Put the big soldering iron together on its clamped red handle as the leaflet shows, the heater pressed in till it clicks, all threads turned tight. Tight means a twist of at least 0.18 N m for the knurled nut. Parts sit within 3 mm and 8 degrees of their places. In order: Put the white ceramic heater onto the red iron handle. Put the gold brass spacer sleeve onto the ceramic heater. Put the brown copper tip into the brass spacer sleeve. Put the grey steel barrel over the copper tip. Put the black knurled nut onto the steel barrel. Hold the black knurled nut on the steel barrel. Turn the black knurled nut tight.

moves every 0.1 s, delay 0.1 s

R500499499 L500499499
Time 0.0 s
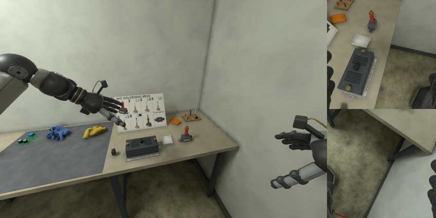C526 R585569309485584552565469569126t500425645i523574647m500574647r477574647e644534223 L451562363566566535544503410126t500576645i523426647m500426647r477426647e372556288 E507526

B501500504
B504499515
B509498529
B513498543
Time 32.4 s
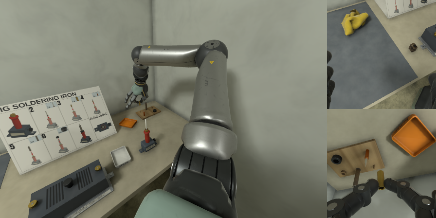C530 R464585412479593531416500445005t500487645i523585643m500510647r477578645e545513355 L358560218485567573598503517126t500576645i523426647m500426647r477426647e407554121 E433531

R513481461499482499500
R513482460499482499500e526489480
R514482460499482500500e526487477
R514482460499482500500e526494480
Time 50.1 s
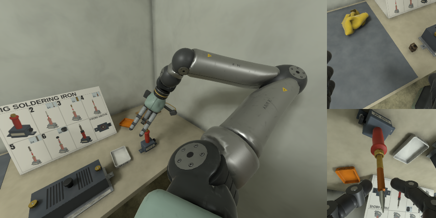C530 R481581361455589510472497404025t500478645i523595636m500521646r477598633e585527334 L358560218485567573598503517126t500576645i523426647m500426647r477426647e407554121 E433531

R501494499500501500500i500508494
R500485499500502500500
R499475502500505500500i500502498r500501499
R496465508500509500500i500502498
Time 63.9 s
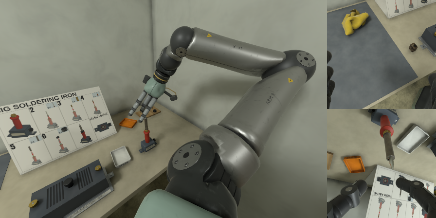C530 R481566371456589511472498404039t500471645i523602629m500528647r477601631e580517333 L358560218485566573598503517126t500576645i523426647m500426647r477426647e407554122 E433531

R503504551498504497500
R504508550498507496500
R505511549498509494500
R505513548497510493500
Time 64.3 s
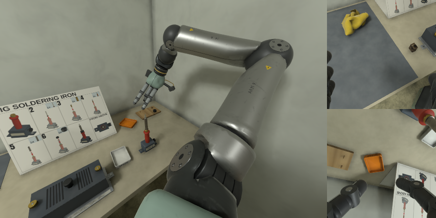C530 R482569393464593510463496407039t500471645i523602629m500528647r477601631e568511340 L358560218485567573598503517126t500576645i523426647m500426647r477426647e407554121 E433531

R504516548496511493500
R503519548496512492500
R503521546496512492500
R503523543496512492500
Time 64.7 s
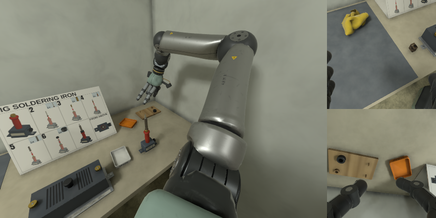C530 R483577415477597508447494415039t500471645i523602629m500528647r477601631e549507349 L358560218485567573598503517126t500576645i523426647m500426647r477426647e407554121 E433531

R502526540496512492500
R501530537497512492500
R500534534497512492500e444513516
R500537531497511493500e445520516
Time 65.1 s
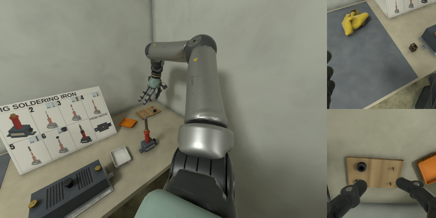C530 R484591431490599505432497427039t500471645i523602629m500528647r477601631e524511357 L358560218485567573598503517126t500576645i523426647m500426647r477426647e407554121 E433531

R499539528497509494500e451531517
R499539526497508495500e458536515
R500538523498507496500
R500530515499504497500
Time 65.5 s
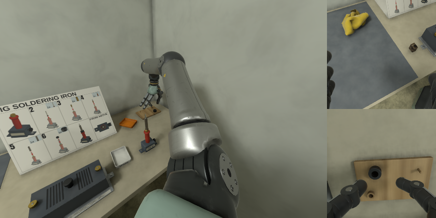C530 R484608443500600500423500436039t500471645i523602629m500528647r477601631e505526363 L358560218485567573598503517126t500576645i523426647m500426647r477426647e408554121 E433531

R500521507500502499500
R500511502
R501503499
hold
